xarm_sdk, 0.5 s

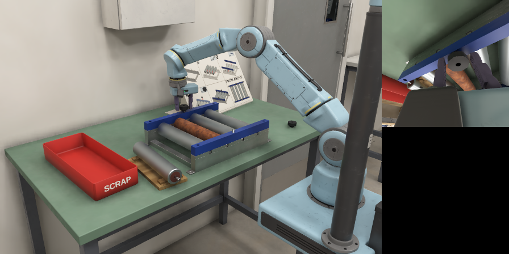R 683 114 112, 0 -2 -100, -34 -94 2, 44. Base. Camera -399 951 589, 71 -59 -38, -64 -77 -1
arm.set_servo_cartesian([682.7, 114.4, 111.6, 179.0, -0.6, -19.7])
arm.set_gripper_position(518)
base.move(0.0, 0.0, 0.0)

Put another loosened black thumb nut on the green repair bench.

arm.set_servo_cartesian([696.1, 96.5, 112.5, 180.2, -0.8, -85.3])
base.move(0.0, 0.1, 0.0)
